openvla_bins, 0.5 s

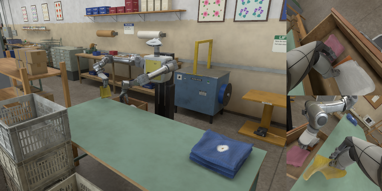R -408 -99 2198, -1 94 35, 76 23 -61, 2, tips 16 34 135, 26 52 135, 4 53 136, -11 52 131. L -198 83 2318, 31 95 5, 69 -19 -70, 42, tips 14 -22 134, 24 -80 135, 6 -80 135, -11 -80 131. Base. Camera 1600, -1 -94 -33

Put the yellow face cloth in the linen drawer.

130 127 130 129 128 129 1 128 128 128 128 128 128 128 128 128 128 128 128 150 84 84 142 119 144 102 128 128 128 128 128 128 128 128 128 128 128 128 128 128 128
